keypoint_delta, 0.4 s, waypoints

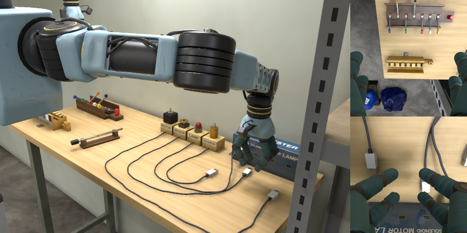R 211 421 745, 0 100 1, -76 0 64, 25, tips 19 -21 131, 19 21 131, -19 20 131, -19 -21 131. L -398 183 1291, 0 100 0, 75 0 -66, 112, tips 19 66 131, 19 -66 131, -19 -66 131, -19 66 131. Base. Camera 496, 0 37 93, 100 0 0

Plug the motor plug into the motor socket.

R526502426503499495498500502t500500500i500500500m500500500r500500500 L500500500500500500500500500 B500500500
